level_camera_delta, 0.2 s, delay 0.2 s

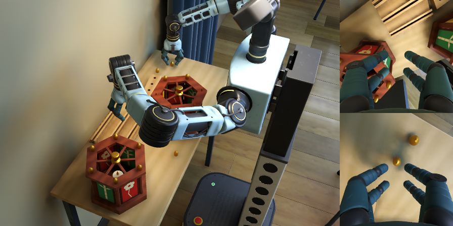R 40 1236 1524, 0 100 0, 100 0 2, 27, tips 19 -22 131, 19 22 131, -19 22 131, -19 -22 131. L -140 1039 977, 0 100 0, 78 0 62, 28, tips 18 22 131, 19 -22 131, -19 -22 131, -19 22 131. Base. Camera 1285, 2 73 68, 100 -2 0

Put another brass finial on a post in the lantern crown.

R499503499501500500501t500500500i500501500m500500500r500500500 L500500500500500500499t500500500i500500500m500500500r500500500 B500500500
